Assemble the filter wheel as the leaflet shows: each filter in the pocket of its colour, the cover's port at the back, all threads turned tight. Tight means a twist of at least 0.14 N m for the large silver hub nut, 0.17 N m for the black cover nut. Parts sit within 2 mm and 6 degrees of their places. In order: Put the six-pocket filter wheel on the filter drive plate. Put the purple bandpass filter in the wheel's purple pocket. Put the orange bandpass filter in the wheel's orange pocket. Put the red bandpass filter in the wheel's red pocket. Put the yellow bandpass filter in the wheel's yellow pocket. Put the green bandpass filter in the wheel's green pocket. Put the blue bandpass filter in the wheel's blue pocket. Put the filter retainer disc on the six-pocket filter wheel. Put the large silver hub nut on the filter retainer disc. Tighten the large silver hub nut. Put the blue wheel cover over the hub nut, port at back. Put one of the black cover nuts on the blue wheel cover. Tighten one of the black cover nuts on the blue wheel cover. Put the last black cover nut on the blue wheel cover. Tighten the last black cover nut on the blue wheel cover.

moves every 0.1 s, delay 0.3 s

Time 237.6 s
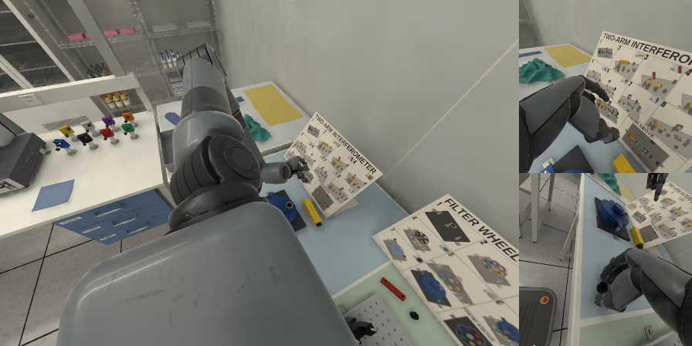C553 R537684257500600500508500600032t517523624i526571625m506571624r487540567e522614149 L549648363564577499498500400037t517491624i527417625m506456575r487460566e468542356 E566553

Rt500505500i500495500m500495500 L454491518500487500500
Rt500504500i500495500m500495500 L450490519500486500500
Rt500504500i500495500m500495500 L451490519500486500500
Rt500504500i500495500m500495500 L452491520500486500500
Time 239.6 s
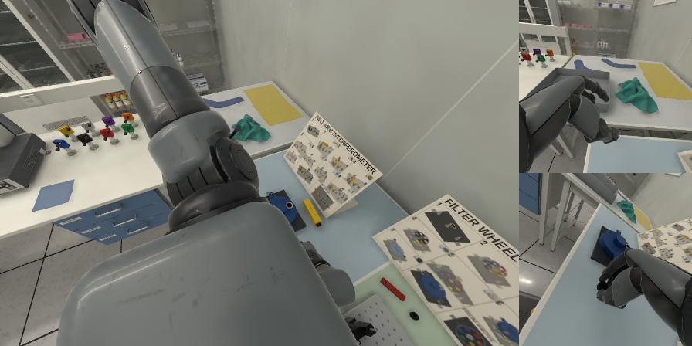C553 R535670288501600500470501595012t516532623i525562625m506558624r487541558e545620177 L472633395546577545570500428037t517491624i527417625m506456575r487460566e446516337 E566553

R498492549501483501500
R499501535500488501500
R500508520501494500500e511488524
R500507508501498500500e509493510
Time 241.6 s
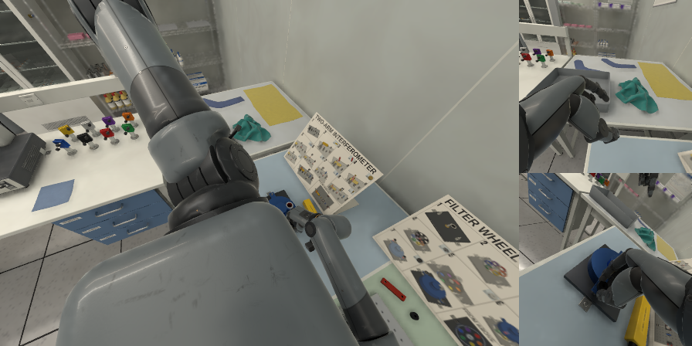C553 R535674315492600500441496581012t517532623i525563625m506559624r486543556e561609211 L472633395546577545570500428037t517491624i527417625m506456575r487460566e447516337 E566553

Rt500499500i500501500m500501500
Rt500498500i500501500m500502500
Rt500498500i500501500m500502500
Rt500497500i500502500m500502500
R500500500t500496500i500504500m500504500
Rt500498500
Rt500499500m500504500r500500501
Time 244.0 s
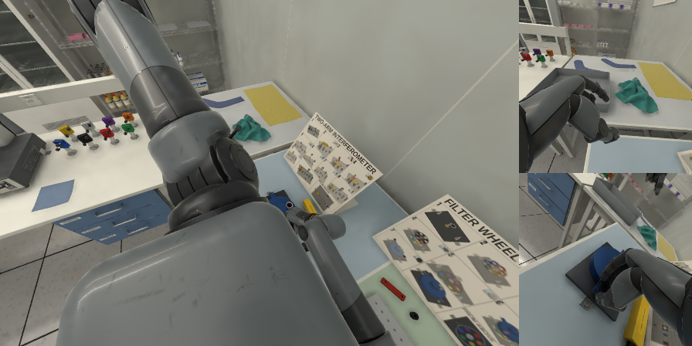C553 R534674315500600500441500581024t517527623i525567625m506567624r487541567e566606212 L472633395546577545570500428037t517491624i527417625m506456575r487460566e447516337 E566553

Re521471516
Re518469517
Re514469518
Rt500501500i500498500m500498500e510472517
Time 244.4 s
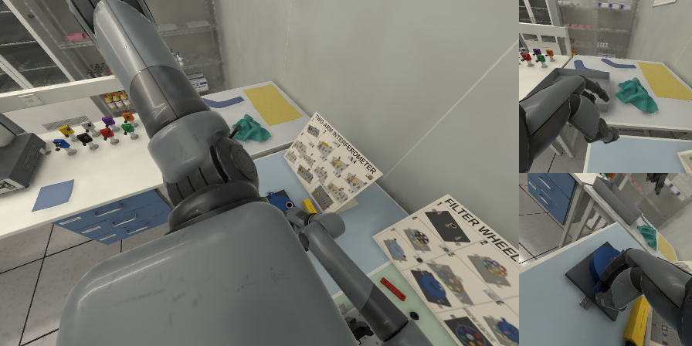C553 R534674315500600500441500581024t517527623i525567625m506567624r487541567e577594218 L472633395546577545570500428037t517491624i527417625m506456575r487460566e446516337 E566553

R500500500500501500500t500503500i500496500m500496500e505485509
R500500500500503500500t500503501i500495500e501498500
R499500499500504500500t500503501i500495500m500496501e500504496
R500499499500504500500t500503500i500496500m500496500e499506495
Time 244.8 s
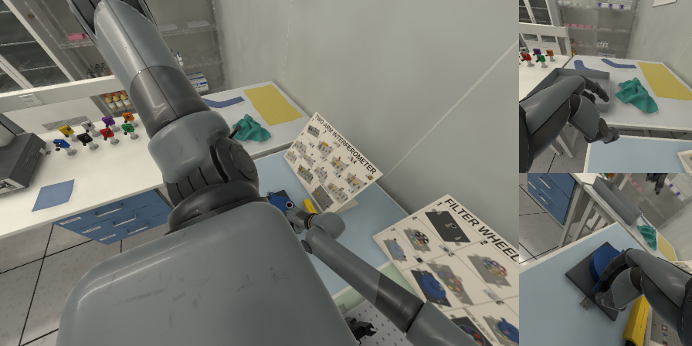C553 R535674315500600500441500581023t517527623i525567625m506566624r487541567e581583225 L472633395546577545570500428037t517491624i527417625m506456575r487460566e446516337 E566553

R500500500500503500500t500501500i500499500m500501500
R501500500500503500500t501511497i500495498m500496498r500500499
R501500500500503500500t502521493i499490496m500492496r500500497
R500500500500506500500t503524491i499488496m500490495
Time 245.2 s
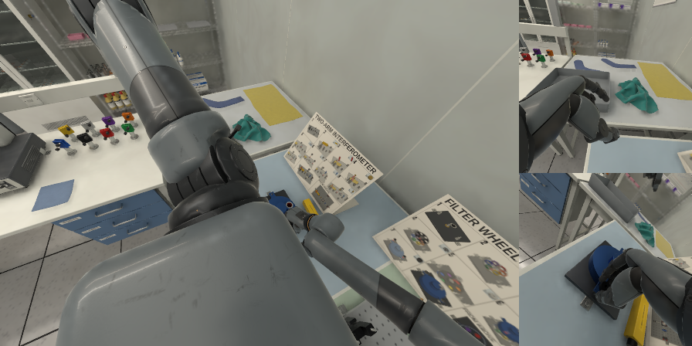C553 R534674315500600500446500584016t517529624i525562625m506562625r487541567e581586223 L472633395546577545570500428037t517491624i527417625m506456575r487460566e447516337 E566553

R500500501500519500500t503522492m500491496r500500497
R500499501500532500500i499488496m500491496r500500497
R500499501500540499500
R500500501500548499500t503520493m500492497r500500497e458541480
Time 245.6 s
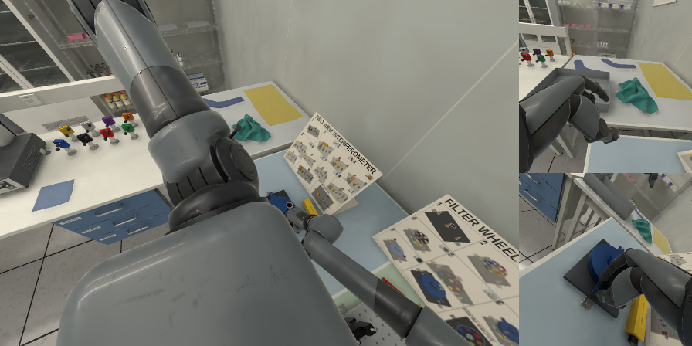C553 R534674315500600499454501589013t516532623i525562624m506561623r487541564e579592218 L472633395546577545570500428037t517491624i527417625m506456575r487460566e446516337 E566553

R500500501500554499500t502519493i499489496r500500497e453532492
R501500501500555499500t502518494e462515510
R501499501500549499500i499490497m500493497r500501497e477500523
R501499501500528499500t502517494
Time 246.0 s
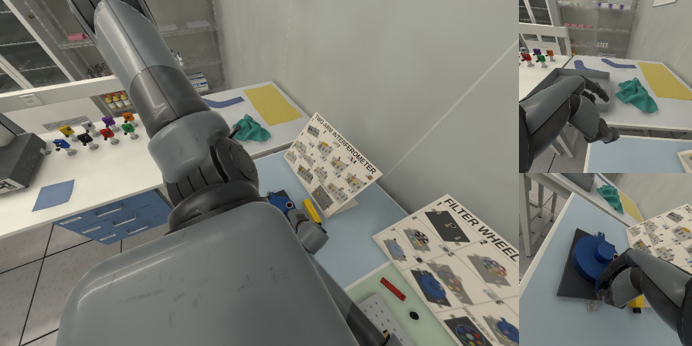C553 R534674315499600499517501599012t517532623i525562624m506561623r487541561e562609210 L472632395546577545570500428037t517491624i527417625m506456575r487460566e447516337 E566553

Rm500494498
Rt502517495i499491497r500501499
Rm500495498
R501499500500500499500t502511497i500494498m500497498
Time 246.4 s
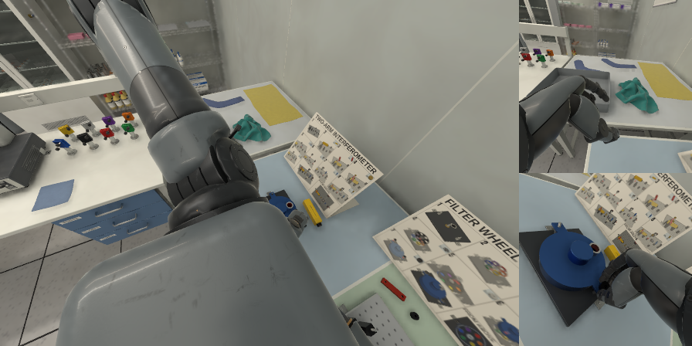C553 R534674315499600500567500575013t516531623i525561624m506560624r487542557e555610215 L472633395546577545570500428037t517491624i527417625m506456575r487460566e447516336 E566553

R501499500499502499500t500503499i500499499m500499499
R501500500499502500500t500499500i500501500m500501500r500499501
Rt500499500i500501500m500501500
Rt500499500i500502500m500502500
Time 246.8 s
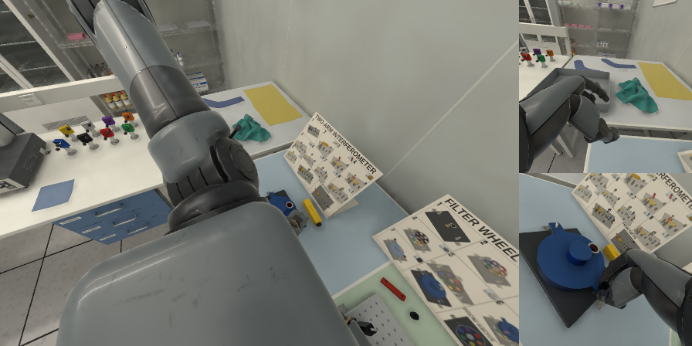C553 R534674315500600500567500574013t517531623i525562624m506560624r486542557e555610216 L472633395546577545570500428037t517491624i527417625m506456575r487460566e447516337 E566553

R500500500500498500500t500498500i500503500m500503500
R500500500500491500500t500497499i500504500m500504500e511496498
R500500500500473500500t500497499
R500500500501457500500t500499500m500502500r500499503e542483492
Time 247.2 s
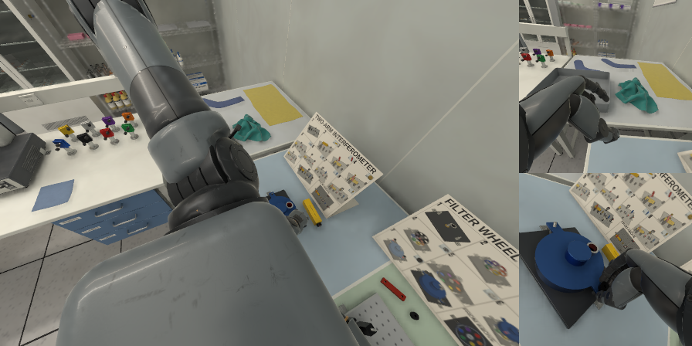C553 R534674316500600500568500573018t516528624i525563624m506562624r487541557e554610216 L472633395546577545570500428037t517491624i527417625m506456575r487460566e446516337 E566553

R500500499501451501500m500502500r500499505
R501499498500450501500m500502501r500499506e543465506
R500499499500450501500r500500506
R499500500500453501500e530442534
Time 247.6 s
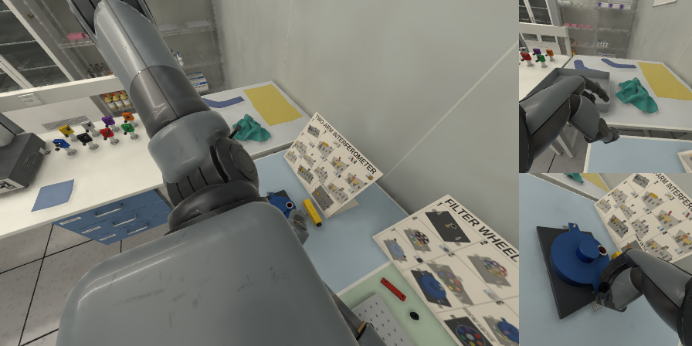C553 R534674316501600500528500596024t516526623i525567624m506566624r487541559e570603214 L472633395546577545570500428037t517491624i527417625m506456575r487460566e447516337 E566553

R500500500500462501500
R500499499500470502500r500500501
R501499499500480501500
R503499500500491500500
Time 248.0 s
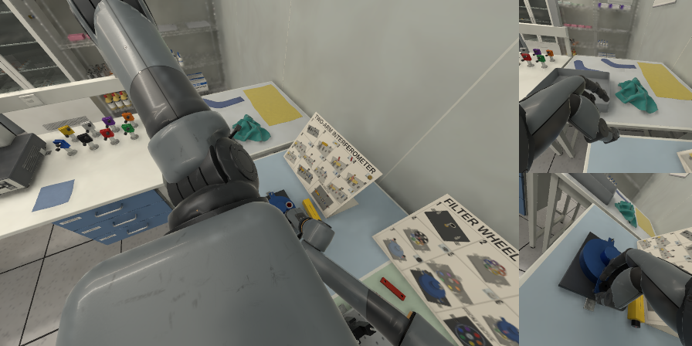C553 R534674315501600500459501591025t516526623i525567624m506568625r487540566e582581226 L472633395546577545570500428037t517491624i527417625m506456575r487460566e446516337 E566553

hold
hold
hold
hold
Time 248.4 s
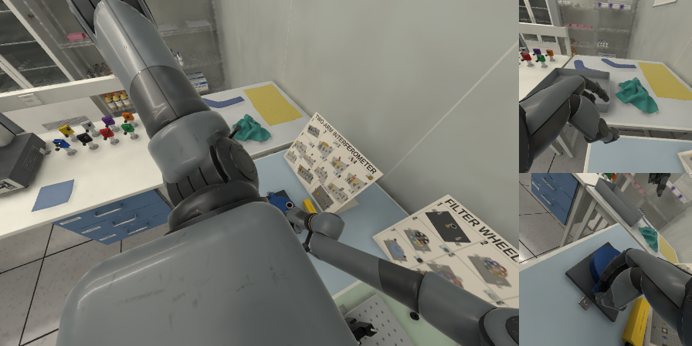C553 R535674315500600500438500579025t516526623i525567624m506567625r487540566e580568236 L472633395546577545570500428037t517491624i527417625m506456575r487460566e447516336 E566553

hold
hold
Re498495504
Re496493507
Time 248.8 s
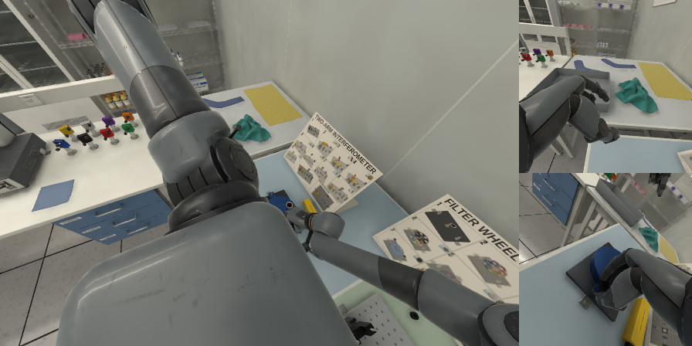C553 R535674315500600500438500579025t516526623i525567624m506567625r487540566e580568236 L472633395546577545570500428037t517491624i527417625m506456575r487460566e446516337 E566553

Rt501503500i500497500m500497500
R499499500500501500500t501505500i500496500m500495500
R499499499500503500500i500496500m500495500
R499500499500503500500t500504500i500496500m500495500
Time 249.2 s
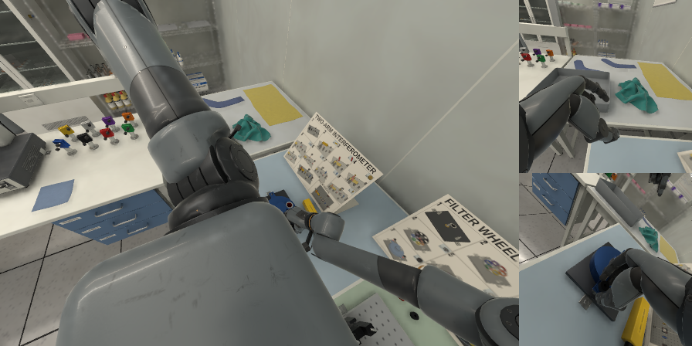C553 R535674315500600500438500579024t516526623i525567624m506567625r487540566e579566238 L472633395546577545570500428037t517491624i527417625m506456575r487460566e446516337 E566553

R500500499500503500500t500503499i500499500m500499499
R500500500500504500500t501514496i500494498m500494497r500500498
R500500500500504500500t503524491i499489496m500489494r500500497
R500499500501503500500t503524491i499489496m500488495
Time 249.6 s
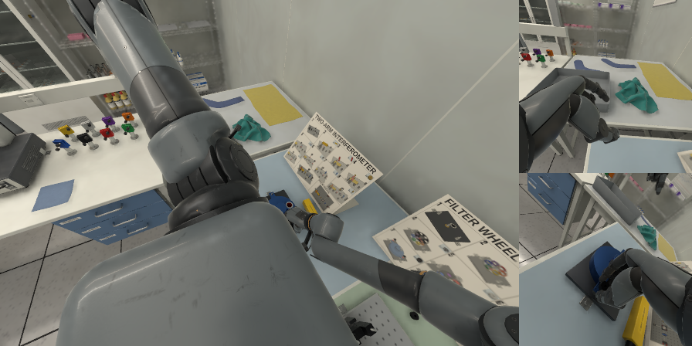C553 R534674315500600500442500581016t517530624i525563625m506563625r487540566e580569235 L472633395546577545570500428037t517491624i527417625m506456575r487460566e446516337 E566553

R500499500500507500500t502517495i499492498m500491497r500500497e503513489
R498499501500521500500t501516495r500500497e501537472
R499499501500536500500t502515495i499493498
R501499501500545500500i500495498m500492497r500500497e480561461
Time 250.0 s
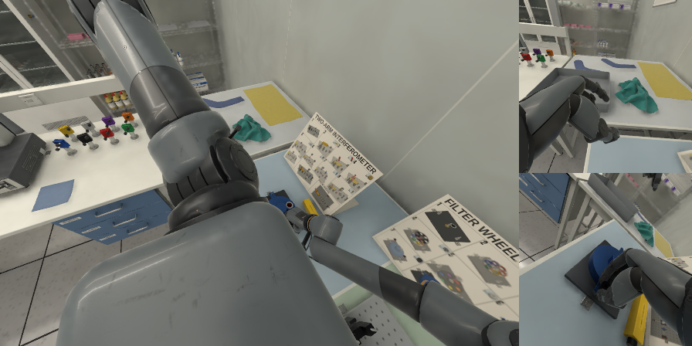C553 R534674315500600500448500586012t517533623i525561624m506562624r487540563e582574231 L472633395546577545570500428037t517491624i527417625m506456575r487460566e446516337 E566553

R501500501500547500500
R500500501500548499500t502517494i500494497m500491496r500501497e463538488
R500499501500547499500
R501499501500547499500e460519509
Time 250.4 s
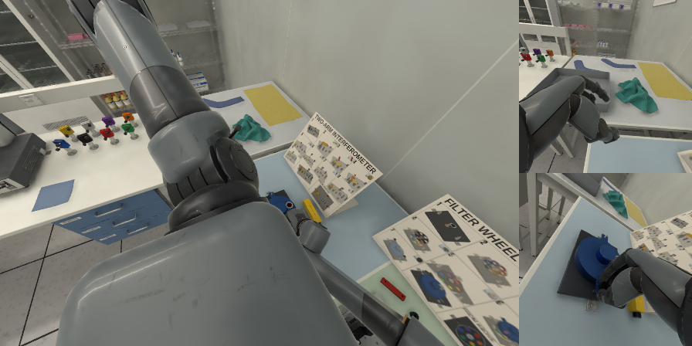C553 R534674315499600499507501600013t517532623i525561624m506562624r487540560e574598216 L472632395546577545570500428037t517491624i527417625m506456575r487460566e446515337 E566553

R501499501500543499500t501518494i499493498r500501499
R501499500500526499500t502520493i499492498m500490496
Rt502521493r500501499e494500506
Rr500501499
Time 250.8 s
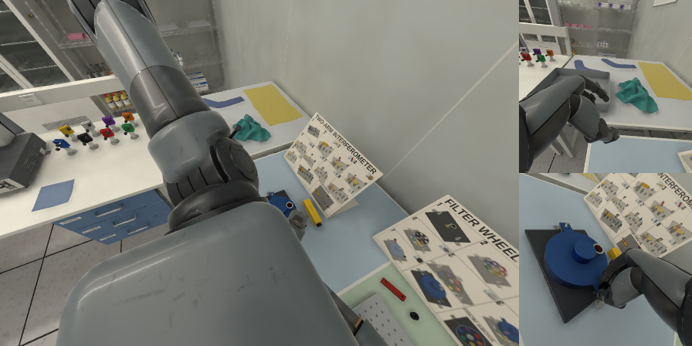C553 R534674315499600500569500572012t517532623i525560623m506561624r487542558e557607218 L472633395546577545570500428037t517491624i527417625m506456575r487460566e447516337 E566553

Rt502520493
Rt501514496i500495499m500493497
R501499500500501500500t500504499i500498499m500498499
R501499500500502500500t500499500i500501500m500501500r500499501e502496505
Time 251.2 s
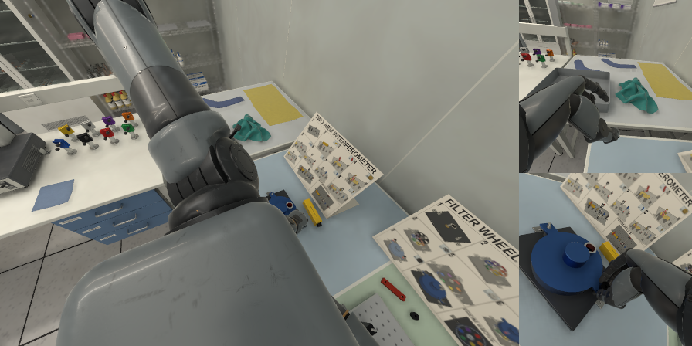C553 R534674315500600500574500567012t517532623i525560624m506561624r486543556e556607219 L472633395546577545570500428037t517491624i527417625m506456575r487460566e447516337 E566553

Rt500499500i500502500m500502500
Rt500499500i500502500m500502500
R500500500499499500500t500499500i500503500m500503500
R500500500500492500500t500498499i500503500m500503500
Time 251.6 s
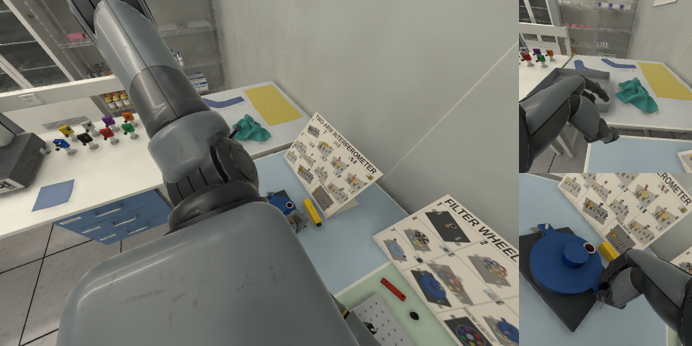C553 R534674316500600500576500565016t517529624i525562624m506563625r487542557e556607220 L472633395546577545570500428037t517491624i527417625m506456575r487460566e447516337 E566553

R500500500500473500500t500498499
R500500499500455500500e544482489
R500500498501447501500t500499500m500501500
R501500498501445501500i500501500m500501500r500499503e544463502
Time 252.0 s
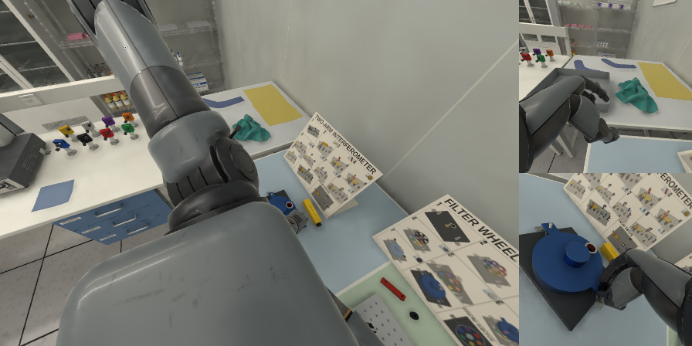C553 R534674316500600500562500578021t517527623i525565624m506566624r487542557e561605218 L472633395546577545570500428037t517491624i527417625m506456575r487460566e447516337 E566553

R500500498500444501500i500502500r500499505
R499500499500447501500r500498506e526439535
R499499500500455502500r500499506
R500499500500463502500
